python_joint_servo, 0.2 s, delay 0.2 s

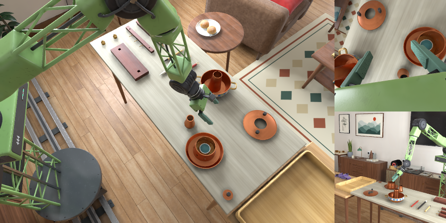R joints -4 61 107 -133 29 -15, 956 -21 156, 53 -31 -79, -51 -86 0, 104. Torso joints 866. Camera 677 -482 1109, 7 47 -88, 98 -21 -3
arm.servo_j([-0.071, 1.057, 1.865, -2.318, 0.499, -0.257])
arm.gripper.move(0.104)
torso.move(0.866)

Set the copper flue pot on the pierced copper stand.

arm.servo_j([-0.167, 1.054, 1.752, -2.142, 0.426, -0.462])
arm.gripper.move(0.080)
